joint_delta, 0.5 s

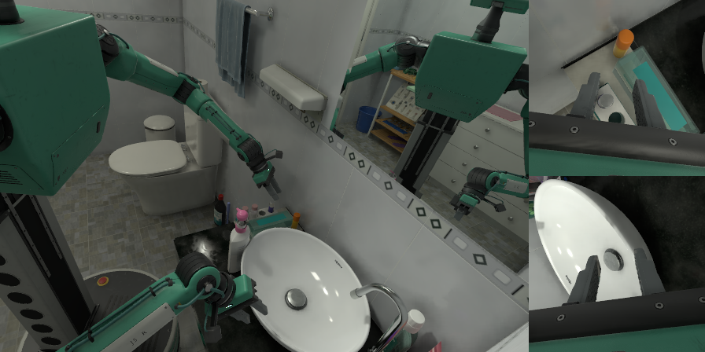R joints 9 32 -31 115 10 -71 123, 557 -219 185, 62 5 -78, -77 -12 -62, 40. L joints 41 51 -70 94 35 -38 40, 650 281 143, 60 -21 -77, -28 -96 4, 39. Torso joints 739. Base. Camera 487 -559 852, 10 80 -60, 99 -3 13

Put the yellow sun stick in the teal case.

R499500500502499499501500 L547319539337453281663500 B500500500
